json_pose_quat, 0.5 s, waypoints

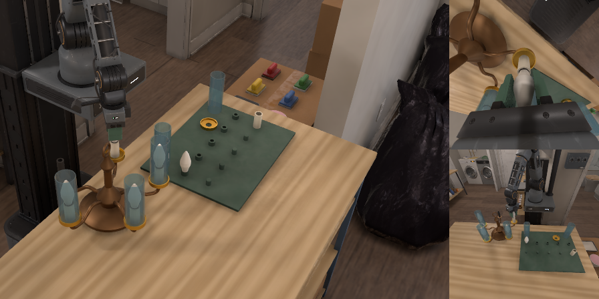R 339 -192 179, 0 0 -100, -72 70 0, 32. Base. Camera 1190 -1239 1259, -33 69 -64, 87 49 9
{"arm": {"position": [0.339, -0.192, 0.179], "rotation": [0.001, -0.390, 0.921, -0.001], "gripper": 0.032}, "base": [0.000, 0.000, 0.000]}

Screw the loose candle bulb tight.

{"arm": {"rotation": [0.001, -0.219, 0.976, -0.001], "gripper": 0.029}}
